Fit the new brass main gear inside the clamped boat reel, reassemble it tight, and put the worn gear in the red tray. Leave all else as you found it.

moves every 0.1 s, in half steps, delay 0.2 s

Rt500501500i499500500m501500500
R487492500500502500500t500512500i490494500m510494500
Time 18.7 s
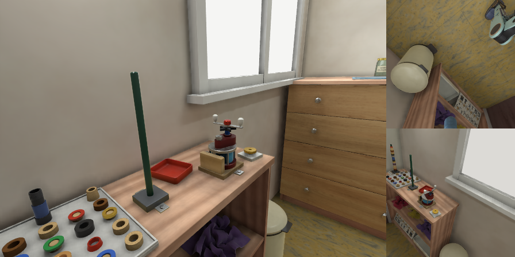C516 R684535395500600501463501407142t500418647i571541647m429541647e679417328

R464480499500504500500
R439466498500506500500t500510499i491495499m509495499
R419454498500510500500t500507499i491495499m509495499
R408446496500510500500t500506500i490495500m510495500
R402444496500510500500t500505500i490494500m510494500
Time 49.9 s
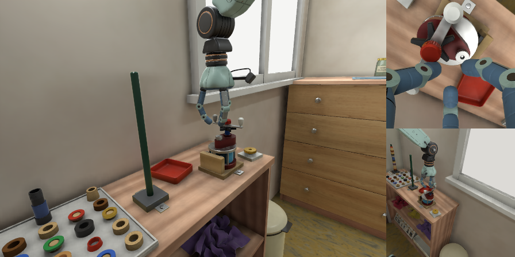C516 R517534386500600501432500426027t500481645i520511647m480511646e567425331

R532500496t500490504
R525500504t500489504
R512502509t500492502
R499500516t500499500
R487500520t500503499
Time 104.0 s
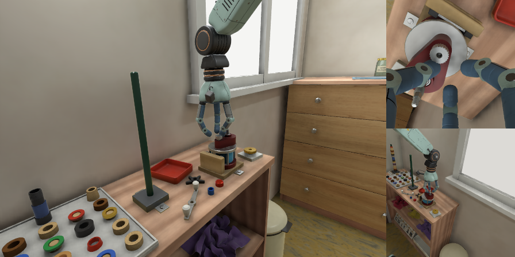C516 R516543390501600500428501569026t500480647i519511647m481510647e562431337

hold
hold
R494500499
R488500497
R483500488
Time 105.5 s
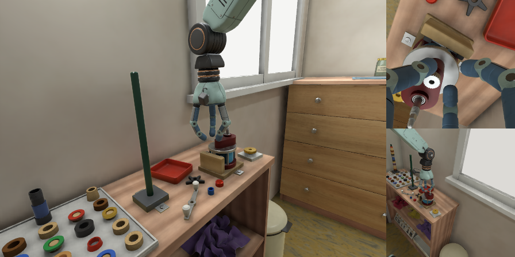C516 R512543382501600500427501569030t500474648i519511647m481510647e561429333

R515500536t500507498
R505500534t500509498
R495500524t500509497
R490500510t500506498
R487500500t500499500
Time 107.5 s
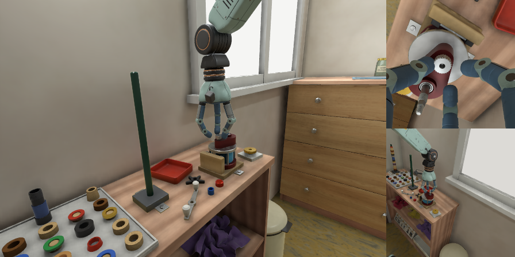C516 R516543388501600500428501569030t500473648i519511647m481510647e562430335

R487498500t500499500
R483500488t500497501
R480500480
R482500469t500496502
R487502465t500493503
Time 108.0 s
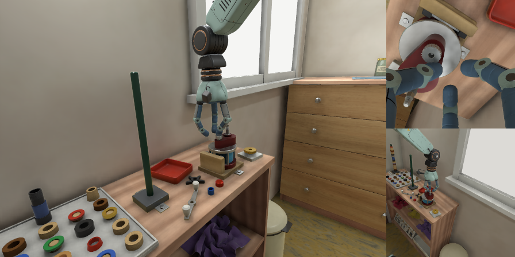C516 R513543390501600500428500569024t500482645i519511647m481510647e561432336

R496502468t500491504
R504502475t500489504
R509500488t500493502
R513500500t500500499
R518500514t500503499
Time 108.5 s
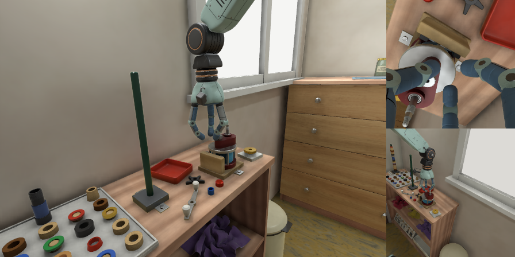C516 R510543382501600500428501569028t500477647i519511647m481510647e561430333

R519500523
R516500528t500504499
R512500533t500507498
R504502532t500509497
R497502522t500509497
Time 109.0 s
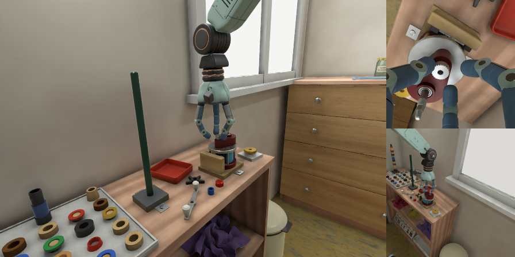C516 R515543386501600500428501569031t500472648i519511647m481510647e562430334

R498500511t500504499
Rt500499501
R500500500t500497501
hold
hold
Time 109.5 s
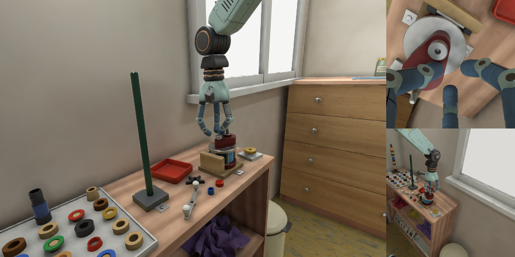C516 R516543391501600500428501569026t500481646i519511647m481510647e562431337

R493500498
R486500495
R483500488
R482500479
R482500469
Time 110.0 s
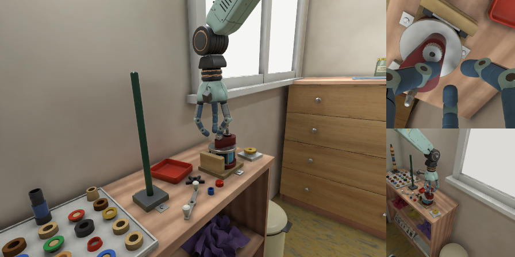C516 R514543390501600500427501569026t500480646i519511647m481510647e561432337

R485502464t500493503
R495502469t500490504
R503502478t500489504
R510500490t500495502
R513500500t500501500
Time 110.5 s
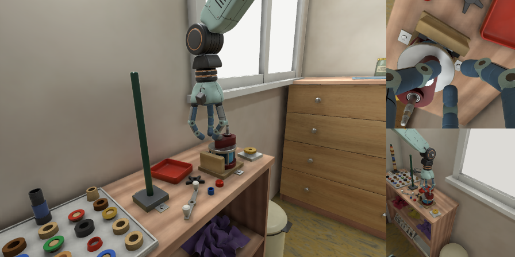C516 R510543383501600500428501569028t500478647i519511647m481510647e560431333

R517500512t500503499
R519500523t500503499
R519500528t500503499
R512500533t500507498
R503500530t500509497
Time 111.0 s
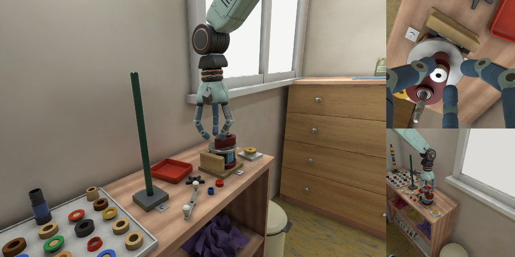C516 R515543385501600500428501569031t500472649i519511647m481510647e562429334

R497500522t500508497
R491500512t500505498
R487500500t500499500
R483500488
R482500479t500497501
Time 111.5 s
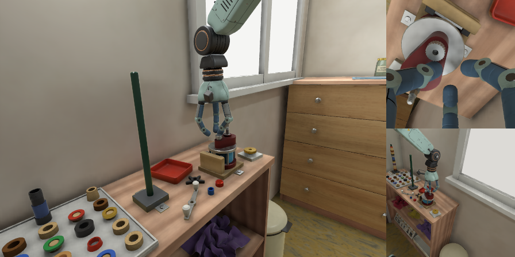C516 R515543391501600500427501569025t500482645i519511647m481510647e562431337

R482502469
R487502465t500493503
R495502469t500490504
R504502475t500489504
R514500482t500493503
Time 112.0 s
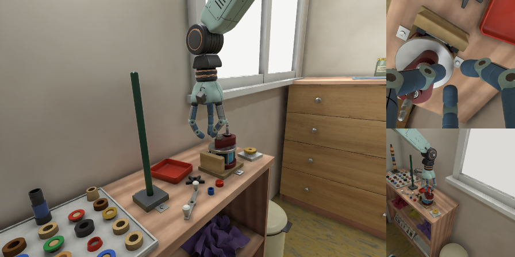C516 R510543384501600500427501569024t500483645i519511647m481510647e560431334

R523500488t500501500
R530500500t500503499
R528500511
R520502510t500502499
hold
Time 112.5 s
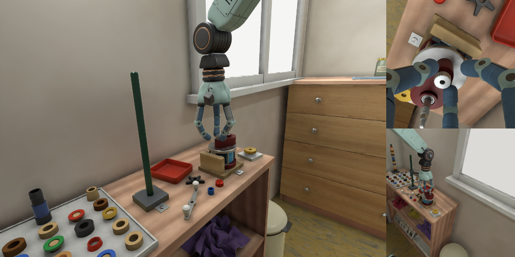C516 R515543382501600500428500569028t500477647i519511647m481510647e563428332

hold
hold
R500500500500494500500t500505500i495498500m505498500
R500500500500488500500
R500500500500486500500t500505500i495497500m505498500
R500500500500486500500t500505500i495497500m505497500
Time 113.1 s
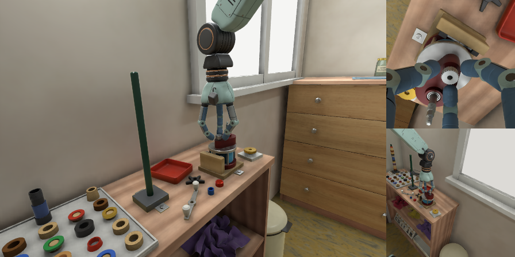C516 R517543383501600500426501568026t500479647i518510647m482510647e564428332

R500500500500486500500t500505500i495497500m505497500
R500500500500486500500t500502499i496498498m503498498
R500500500500488500500t500507496i491494494m509495494
R500502500500488500500t500512493i485491490m515491490
R500500500500486500500t500513493i484490490m517491490
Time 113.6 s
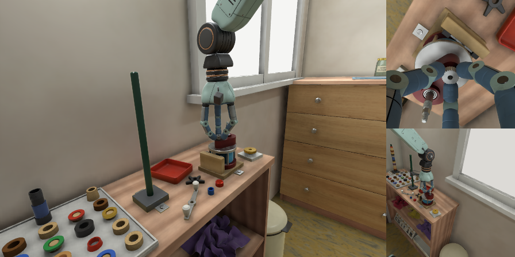C516 R517543383501600500418501557016t500484648i513508648m486508648e564428332

R500496500500488500500
R500496500500488500500
R498494501500488500500
R500492500500492500500i486489491m517493491
R500490500500494500500
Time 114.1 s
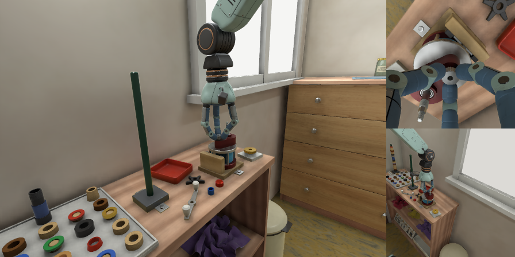C516 R517543382501600500412501548014t500485646i512508646m487507646e564428332

R500490500
R500488500
R500492500
hold
hold
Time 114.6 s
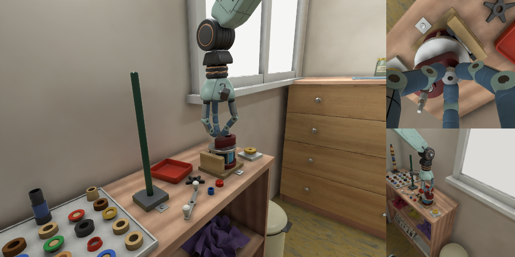C516 R517541383501600500410501543013t500485646i513507646m488508646e564427331

R492496506500512500500
R482492513500528500500
R470502520500550500500
R459516528500566500500
R451530534500576500500
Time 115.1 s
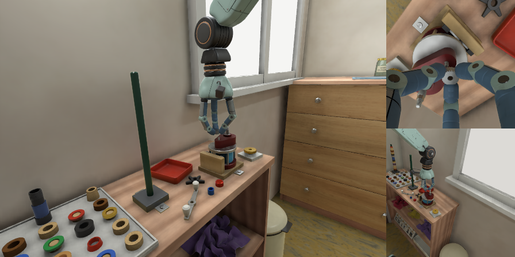C516 R515540384501600500415501552013t500485646i513507646m488508646e564427332

R449542535500578500500
R452558533501578502500i484491490m515491490
R454570532503574500500
R463576525503556500500
R476574515501538502500
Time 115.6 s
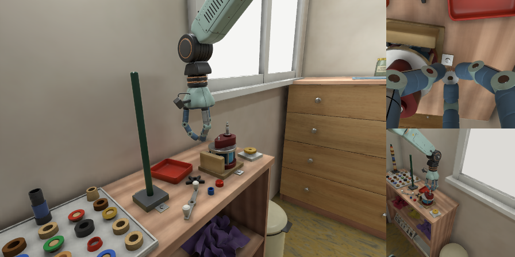C516 R503549392501600499467501594013t500485646i513507646m488508646e554440341

R489558508501520502500
R497542502
R500526500
R500518500
R500510500
